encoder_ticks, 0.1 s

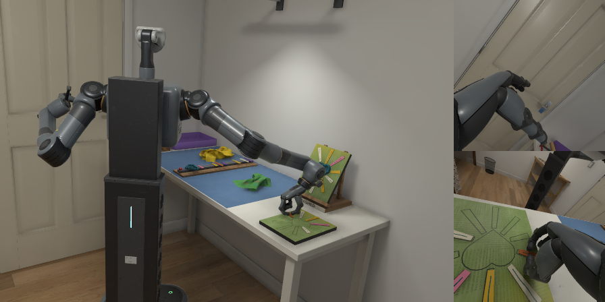R joints -47 52 34 78 86 -104 -137, 0 -638 14, -17 -5 -98, -6 100 -4, 0, tips 17 35 107, 25 59 108, 6 45 63, -14 43 57. L joints -51 15 46 141 -95 22 -133, 365 423 380, 91 -40 -12, -41 -90 -11, 96, tips 17 13 122, 29 -106 123, 6 -107 125, -18 -107 121. Torso joints 681. Camera -1472 -352 683, 96 0 -27, 3 -100 8
1511,2635,2434,2935,3030,861,484,0,17,35,107,25,59,108,6,45,63,-14,43,57,1471,2223,2576,3651,970,2298,530,96,17,13,122,29,-106,123,6,-107,125,-18,-107,121,681

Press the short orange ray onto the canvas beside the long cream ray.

1516,2634,2429,2928,3029,864,481,6,17,31,108,26,63,109,6,45,63,-14,43,57,1470,2223,2578,3654,967,2298,535,96,17,13,122,29,-106,124,6,-107,125,-18,-107,121,681
